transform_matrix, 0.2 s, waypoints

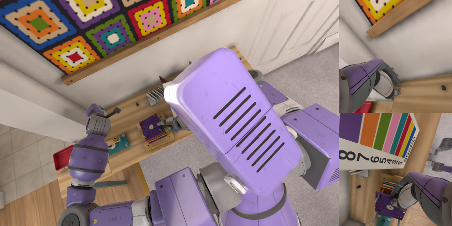R 400 188 106, 43 85 -32, -4 -33 -94, 2, tips 14 39 124, 24 56 125, 6 56 125, -10 43 56. L 528 397 199, 17 0 -99, -89 -42 -16, 11, tips 15 -34 124, 24 -60 125, 7 -61 125, -10 -40 66. Base. Camera 108 123 926, 37 0 -93, -40 -90 -16
right matrix: 0.902 -0.044 0.429 0.400 -0.419 -0.329 0.846 0.188 0.104 -0.943 -0.316 0.106; gripper: 0.002; thumb: 0.014 0.039 0.124; index: 0.024 0.056 0.125; middle: 0.006 0.056 0.125; ring: -0.010 0.043 0.056
left matrix: 0.418 -0.892 0.171 0.528 -0.906 -0.423 0.003 0.397 0.070 -0.157 -0.985 0.199; gripper: 0.011; thumb: 0.015 -0.034 0.124; index: 0.024 -0.060 0.125; middle: 0.007 -0.061 0.125; ring: -0.010 -0.040 0.066
base: 0.000 0.000 0.000

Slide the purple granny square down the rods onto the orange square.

right matrix: 0.902 -0.044 0.429 0.400 -0.419 -0.330 0.846 0.187 0.104 -0.943 -0.316 0.107; gripper: 0.000; thumb: 0.014 0.038 0.124; index: 0.024 0.055 0.125; middle: 0.006 0.055 0.125
left matrix: 0.418 -0.892 0.171 0.528 -0.906 -0.423 0.003 0.396 0.070 -0.157 -0.985 0.199
